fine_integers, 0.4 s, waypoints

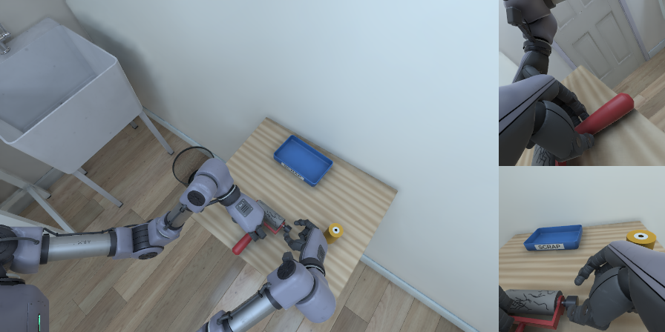R 721 65 43, -27 62 -73, 94 34 -5, 17, tips 15 24 125, 22 69 126, 5 43 74, -11 40 66, -27 38 59. L 610 108 20, 10 -19 -98, -42 88 -22, 16, tips 15 -31 124, 22 -63 126, 5 -62 125, -12 -43 56, -28 -40 51. Base. Camera 594 -72 802, 9 44 -89, 94 -34 -7
72147,6524,4329,-14289,-19963,-4975,1678,1460,2425,12463,2241,6871,12574,500,4335,7424,-1134,4037,6574,-2709,3785,5940,60979,10835,1992,-6847,29929,-3291,1638,1485,-3125,12373,2187,-6307,12570,500,-6221,12453,-1180,-4305,5552,-2775,-4016,5072,0,0,0

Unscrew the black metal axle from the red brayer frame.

72026,6550,3939,-14756,-19040,-4887,1702,1442,2471,12439,2259,6863,12576,500,4364,7387,-1136,4037,6583,-2713,3789,5961,60666,10819,852,-6906,30038,-3191,165,2024,-6999,10482,1984,-4069,11657,500,-4465,11569,-1160,-4226,5626,-2745,-3986,5115,0,-4,0
